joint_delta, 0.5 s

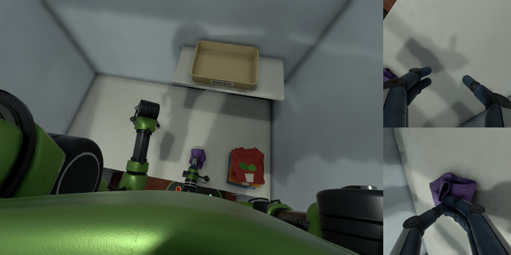R joints -92 -10 69 -87 -90 -60, 285 30 47, 74 0 -67, -67 0 -74, 0, tips 0 -5 144, 12 2 147, -12 1 146. L joints 3 -14 117 -26 -72 -139, 422 283 172, 0 0 -100, 74 67 0, 56, tips 0 37 146, 12 -36 147, -12 -36 147. Torso joints 765. Base. Camera 89 12 967, 39 7 -92, 19 -98 0

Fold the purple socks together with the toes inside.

R501498503500501499519t500485502i500517500m500518500 L500500500500500500499t500501500i500500500m500500500 B500500500
